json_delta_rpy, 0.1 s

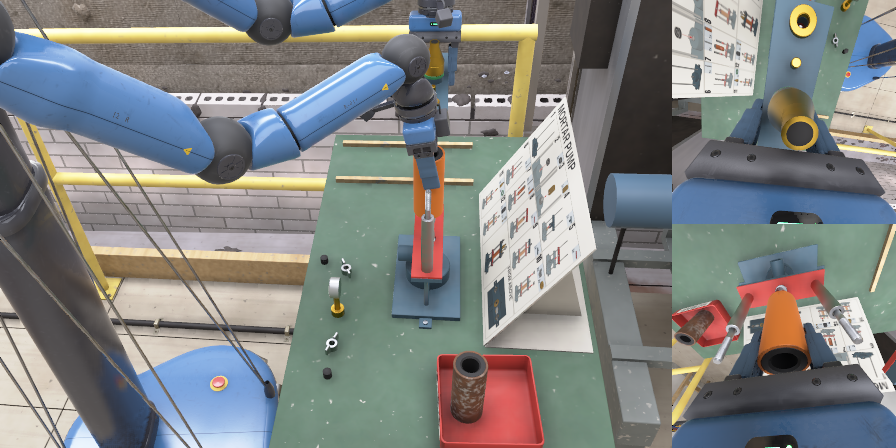R 623 49 278, 19 -3 -98, 12 99 0, 54. L 647 267 328, -3 -25 -97, -99 12 0, 56. Base. Camera 521 -893 1048, -6 73 -68, 100 1 -8

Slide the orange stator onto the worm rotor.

{"right": {"position": {"x": -0.2, "y": -0.1, "z": -15.1}, "grip": 0.43}, "left": {"grip": 0.43}}
